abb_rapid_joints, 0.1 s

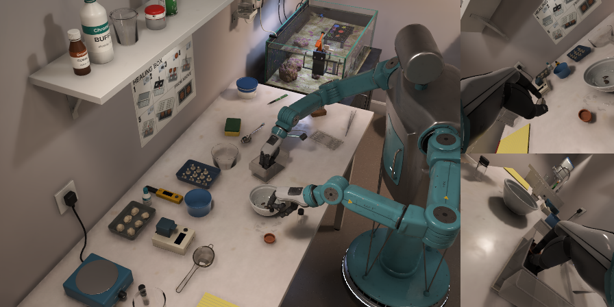R joints 60 32 -58 92 53 -45 2, 600 -70 26, 17 17 -97, 67 71 24, 0, tips 15 37 124, 17 52 126, 6 45 62. L joints 93 74 -79 108 70 -39 22, 599 324 196, 30 -11 -95, -89 33 -32, 9, tips 15 -30 124, 15 -64 125, 7 -44 74. Torso joints 212. Base. Camera 744 1374 1288, 0 -77 -63, -100 2 -2
T_ROB_R: MoveAbsJ [59.8,31.8,-58.3,91.9,53.0,-45.1,2.1], vmax, fine, tool0;
T_ROB_R: g_MoveTo 0.0;
T_ROB_R: Set_thumb [15.2,37.3,124.3];
T_ROB_R: Set_index [16.7,51.9,125.8];
T_ROB_R: Set_middle [6.1,44.7,62.5];
T_ROB_L: MoveAbsJ [92.9,74.1,-79.1,107.9,70.4,-39.0,21.6], vmax, fine, tool0;
T_ROB_L: g_MoveTo 9.0;
T_ROB_L: Set_thumb [15.3,-29.8,124.2];
T_ROB_L: Set_index [15.3,-63.7,125.4];
T_ROB_L: Set_middle [6.6,-44.0,74.3];
Set_torso [211.9];
Set_base [0.0,0.0,0.0];

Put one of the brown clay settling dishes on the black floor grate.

T_ROB_R: MoveAbsJ [59.7,31.8,-58.4,91.6,53.0,-45.0,1.9], vmax, fine, tool0;
T_ROB_R: g_MoveTo 0.1;
T_ROB_R: Set_thumb [15.2,34.4,124.3];
T_ROB_R: Set_index [15.7,53.9,126.8];
T_ROB_R: Set_middle [6.1,44.8,62.4];
T_ROB_L: MoveAbsJ [92.9,74.1,-79.1,107.8,70.5,-39.0,21.5], vmax, fine, tool0;
T_ROB_L: g_MoveTo 8.8;
T_ROB_L: Set_thumb [15.3,-29.6,124.3];
T_ROB_L: Set_index [15.3,-63.9,125.3];
T_ROB_L: Set_middle [6.5,-43.9,74.2];
Set_base [0.0,0.1,0.0];
